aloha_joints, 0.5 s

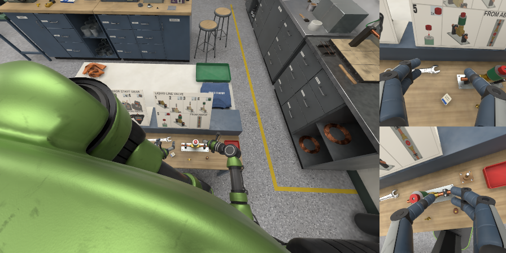R joints -27 -11 99 53 -61 75, 423 52 971, 39 31 -87, 31 -93 -19, 29, tips 0 -23 144, 12 23 146, -12 23 146. L joints 92 -40 110 55 -104 -6, 272 318 982, 76 30 -58, 37 -93 0, 85, tips 0 52 146, 12 -50 147, -12 -50 147. Torso joints 832. Base. Head 29 63. Camera 87 30 1818, 40 22 -89, 48 -88 0
[1.614, -0.698, 1.922, 0.969, -1.807, -0.102, 0.67, 0.000, 0.052, 0.146, 0.012, -0.050, 0.147, -0.012, -0.050, 0.147, -0.464, -0.185, 1.727, 0.926, -1.070, 1.305, 0.23, 0.000, -0.023, 0.144, 0.012, 0.023, 0.146, -0.012, 0.023, 0.146, 0.832, 0.000, 0.000, 0.000, 0.497, 1.101]

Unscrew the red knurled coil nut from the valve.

[1.614, -0.698, 1.922, 0.969, -1.807, -0.101, 0.67, 0.000, 0.052, 0.146, 0.012, -0.051, 0.147, -0.012, -0.051, 0.147, -0.678, -0.092, 1.694, 0.583, -0.904, 2.027, 0.29, 0.000, -0.028, 0.145, 0.012, 0.026, 0.146, -0.012, 0.026, 0.146, 0.832, 0.000, 0.000, 0.000, 0.497, 1.101]
